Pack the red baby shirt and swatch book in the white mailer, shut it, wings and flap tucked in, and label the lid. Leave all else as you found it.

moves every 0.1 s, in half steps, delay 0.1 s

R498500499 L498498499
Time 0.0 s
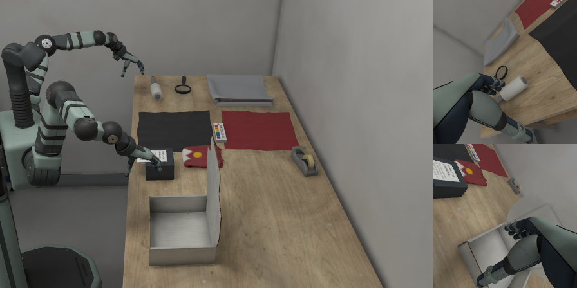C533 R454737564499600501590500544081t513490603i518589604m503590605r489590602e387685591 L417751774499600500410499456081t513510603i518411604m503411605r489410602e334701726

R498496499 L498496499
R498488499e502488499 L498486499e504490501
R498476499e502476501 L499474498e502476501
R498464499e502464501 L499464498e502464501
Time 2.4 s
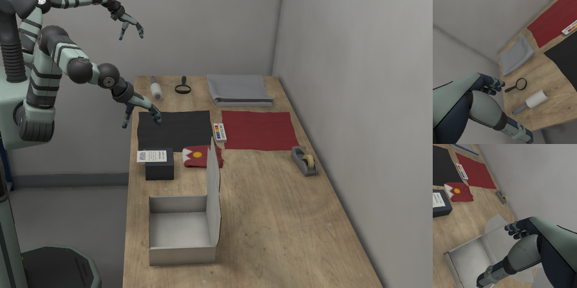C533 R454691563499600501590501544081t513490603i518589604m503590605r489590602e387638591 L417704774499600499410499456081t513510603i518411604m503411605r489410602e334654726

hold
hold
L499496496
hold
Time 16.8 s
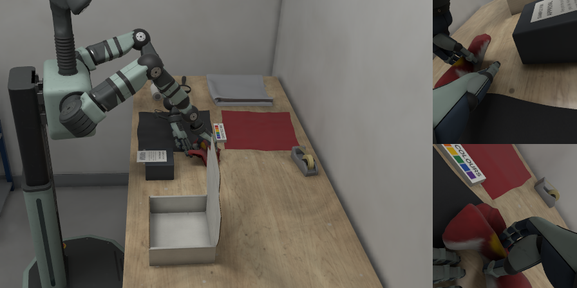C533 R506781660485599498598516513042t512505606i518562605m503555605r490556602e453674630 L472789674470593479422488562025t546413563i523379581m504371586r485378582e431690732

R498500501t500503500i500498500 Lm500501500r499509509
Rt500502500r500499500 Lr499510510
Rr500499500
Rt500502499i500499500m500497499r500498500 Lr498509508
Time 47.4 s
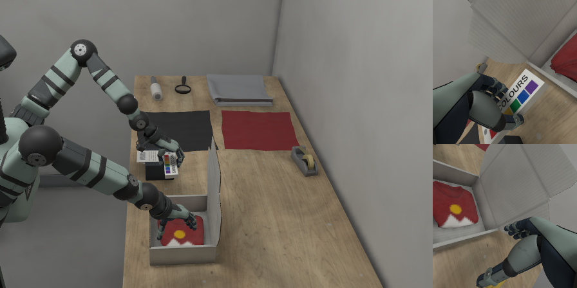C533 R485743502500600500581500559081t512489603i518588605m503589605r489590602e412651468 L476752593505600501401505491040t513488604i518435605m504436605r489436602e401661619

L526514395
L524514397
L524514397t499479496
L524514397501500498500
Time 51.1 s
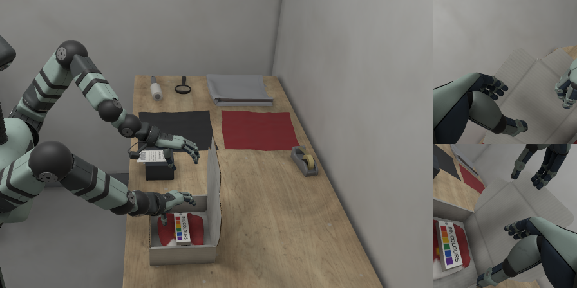C533 R485743526528590532563457565081t512489603i518588605m503589605r489590602e421661463 L489712546547588498412547502060t512497604i518425605m503424606r489424602e399648588

R496502549519488480500
R497500534515490485500 L498498501
R497498520
R496498507
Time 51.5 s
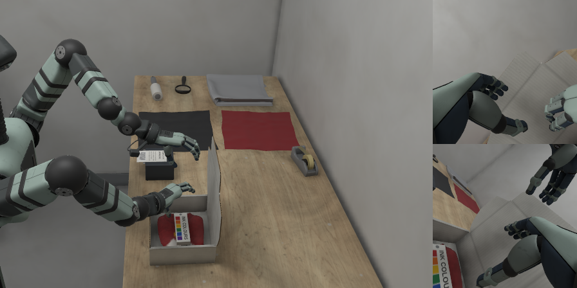C533 R485743536537581545551441563081t512489603i518588605m503589605r489590602e426668463 L490711546547588499412547503060t512497604i518425605m503424606r489424602e399648588

hold
hold
hold
hold
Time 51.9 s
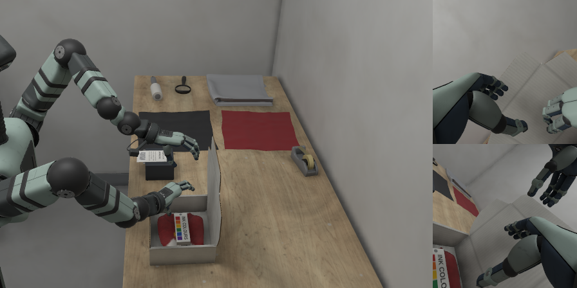C533 R485743536537581546551441563081t512489603i518588605m503589605r489590602e426668463 L490711546547588499412547503060t512497604i518425605m503424606r489424602e399648588

R498500501
R497500503 L499500502
hold
hold
hold
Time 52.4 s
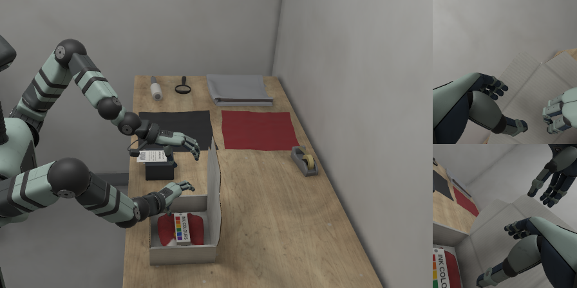C533 R485743536537581546551441563081t512489603i518588605m503589605r489590602e427668464 L490711546547588499412547503060t512497604i518425605m503424606r489424602e399648588

Lt501499500i500499500
Lt517495501i500491499m500496500r500499500
Lt538472495i501481495m500485500r500490500
Lt546450480i503467485m500463492r499478497
Lt529436466i504470483m500457484r497465487
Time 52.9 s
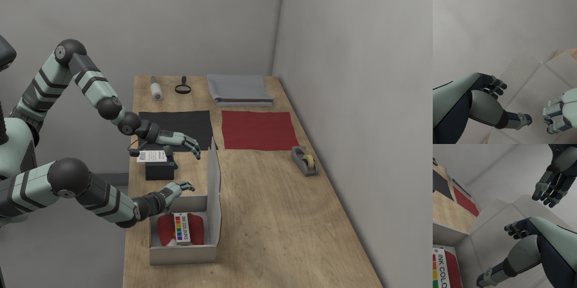C533 R485743536537581546551441563081t512489603i518588605m503589605r489590602e427668464 L490711546547588499412547502061t531490605i518415604m503418606r489421602e399648588

Lt498440462i503478484m500466482r497471486
Lt484460474i502488489m500485490r497479485
Lt489483488i501493493m501494493r499490491
Lt494495497r499495494
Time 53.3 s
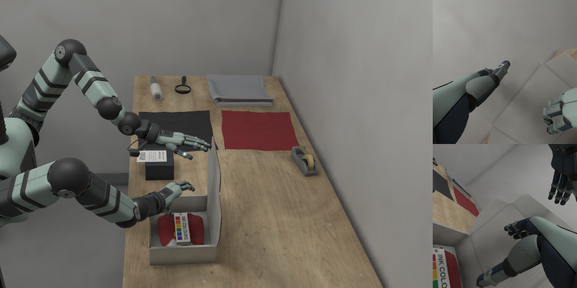C533 R485743536537581546551441563081t512489603i518588605m503589605r489590602e427668464 L490711546547588499412547502025t552416563i522382584m503373588r486382586e399648588

L496500501t496498500m500498497
Rt512503501i500505498m500502500 Lm500501500r500499498
Rt537529499i502517492m500512498r500505498 Lr500499499
Rt550555486i503525485m500526491r498516493 Lm500497496
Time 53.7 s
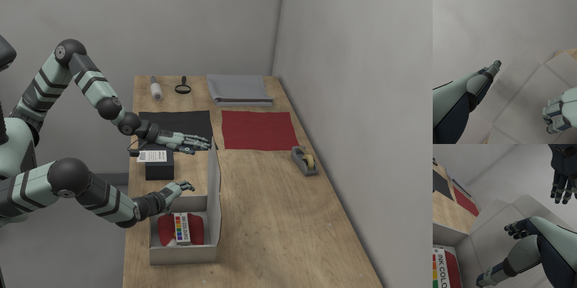C533 R485743536537581546551441563081t515490603i518589604m503590605r489590602e427668464 L490712546547588499412547502023t548413562i523380582m504374590r485379582e399648588

Rt536574469i504527479m500532485r497519490
Rt498573461i503516485m500525484r497521486
hold
Ri501504495m501505494r499508493
